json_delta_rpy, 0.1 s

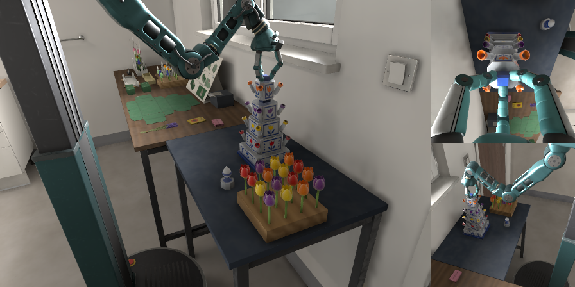R 575 78 339, 0 -1 -100, -93 37 -1, 20, tips 0 -20 152, 18 10 151, -13 7 151. Base. Camera 186 -881 608, 17 87 -46, 97 -23 -7

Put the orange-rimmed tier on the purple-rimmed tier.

{"arm": {"position": {"x": -0.4, "y": 0.0, "z": -3.9}, "grip": 0.04, "middle": {"middle_x": -1.1, "middle_y": 0.8, "middle_z": 0.4}}}
